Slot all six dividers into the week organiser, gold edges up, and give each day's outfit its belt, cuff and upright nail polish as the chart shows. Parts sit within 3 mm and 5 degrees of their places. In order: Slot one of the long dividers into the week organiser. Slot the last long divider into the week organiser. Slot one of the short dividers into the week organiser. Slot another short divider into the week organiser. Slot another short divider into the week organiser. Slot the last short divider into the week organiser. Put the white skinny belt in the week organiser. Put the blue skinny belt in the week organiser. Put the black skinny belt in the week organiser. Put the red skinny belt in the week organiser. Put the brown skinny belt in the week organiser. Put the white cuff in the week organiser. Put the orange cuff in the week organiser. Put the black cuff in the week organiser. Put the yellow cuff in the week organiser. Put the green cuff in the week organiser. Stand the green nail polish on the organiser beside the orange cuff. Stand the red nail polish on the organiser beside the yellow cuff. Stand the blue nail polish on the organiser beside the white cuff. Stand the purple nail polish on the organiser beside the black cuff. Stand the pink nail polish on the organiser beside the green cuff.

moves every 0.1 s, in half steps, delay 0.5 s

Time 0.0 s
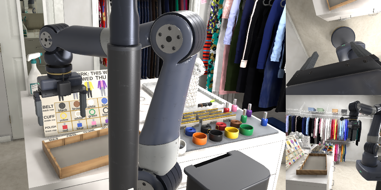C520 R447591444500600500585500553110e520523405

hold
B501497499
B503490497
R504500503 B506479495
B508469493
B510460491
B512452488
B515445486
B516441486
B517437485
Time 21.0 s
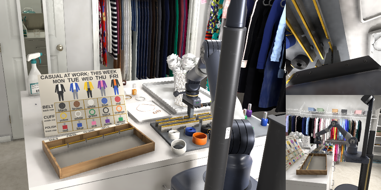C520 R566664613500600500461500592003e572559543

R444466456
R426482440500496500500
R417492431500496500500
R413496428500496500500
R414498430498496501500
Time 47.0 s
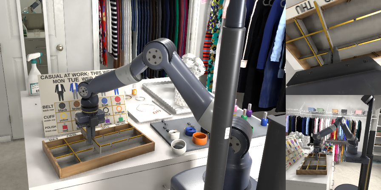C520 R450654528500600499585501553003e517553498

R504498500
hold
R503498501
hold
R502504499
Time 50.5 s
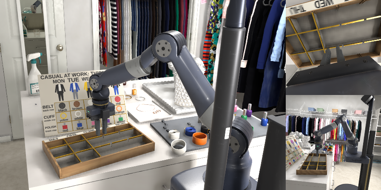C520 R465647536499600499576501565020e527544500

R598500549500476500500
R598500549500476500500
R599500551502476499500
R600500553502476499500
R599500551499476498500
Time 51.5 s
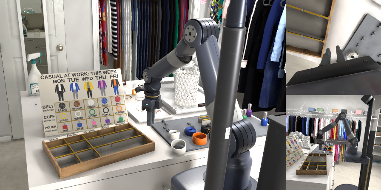C520 R521648565500600499536501593020e553536510

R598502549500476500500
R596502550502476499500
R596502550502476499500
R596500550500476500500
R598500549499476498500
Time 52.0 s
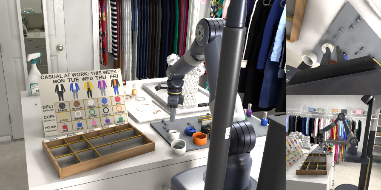C520 R547648579499600499514501599020e564537516

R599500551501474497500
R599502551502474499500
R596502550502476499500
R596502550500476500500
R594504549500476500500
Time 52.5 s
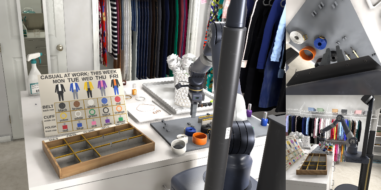C520 R571649592499600499493501600020e575541525

R587508543502478499500
R564512532502484499500
R540516519500490500500
R519510509502494499500
R505502502
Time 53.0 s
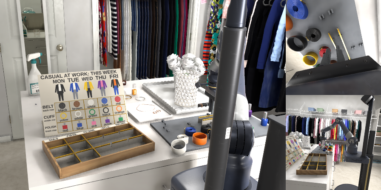C520 R597650606499600499470500595020e587550534

hold
hold
hold
hold
R498498496
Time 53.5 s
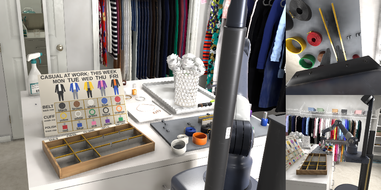C520 R607653611500600500461500592020e592555538

R496498497
hold
hold
hold
R501514497
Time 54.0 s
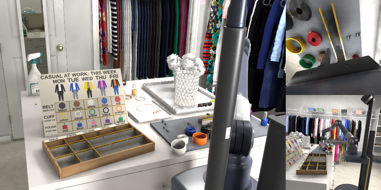C520 R607653611500600500461500592020e592555538

R501532497
R501542497
R501540497
R500532496
R500526496
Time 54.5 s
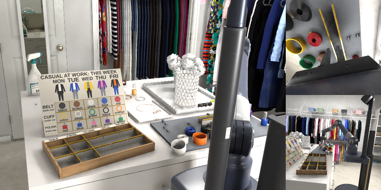C520 R607655611500600500461500592020e592555539

R499512498
hold
hold
R501498497500500500480
hold
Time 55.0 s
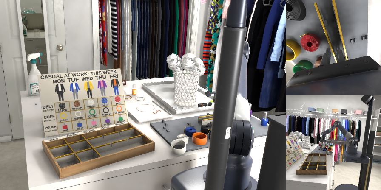C520 R607664611500600500461500592020e593559542

hold
hold
hold
hold
R500484500
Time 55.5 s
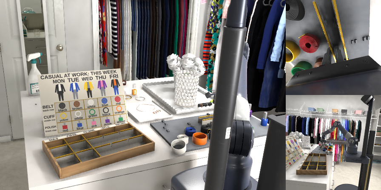C520 R607664611500600500461500592006e593560542

R500466500
R497448499500502500500
R489440494500504500500
R466450479500512500500
R440466466500520500500
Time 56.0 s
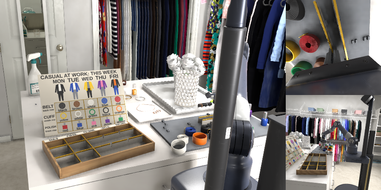C520 R607662611500600500461500592003e593559542

R417478455500524500500
R406490449500526500500
R403496448500528500500
R403498448498528501500
R403498448498528501500
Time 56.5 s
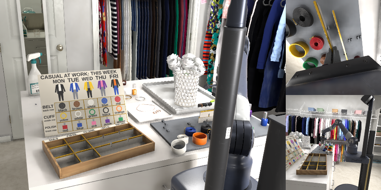C520 R600651607500600500469500595003e588551535

R403500448500528500500
R403500448500528500500
R405498447501528502500
R405498447499528503500
R404498450499528503500
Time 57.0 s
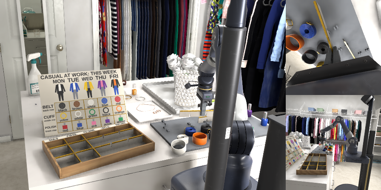C520 R573650594500600500495500600003e576542526

R403500448500528500500
R402500446500528500500
R403500448501528502500
R403500448501528502500
R403498448498528501500
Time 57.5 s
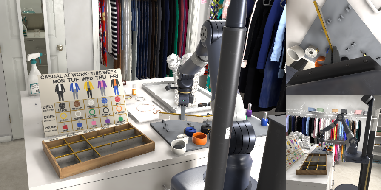C520 R547650580500600500522500598003e564538518

R406500449498528501500
R404500450501528502500
R403500448501528502500
R403500448501528502500
R406500449500528500500
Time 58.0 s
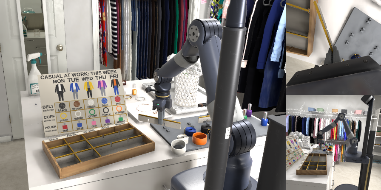C520 R520650566500600500546500589003e553537511

R406500449498528501500
R403500448499528503500
R408502450501528502500
R417506455501526502500
R438512467498518501500
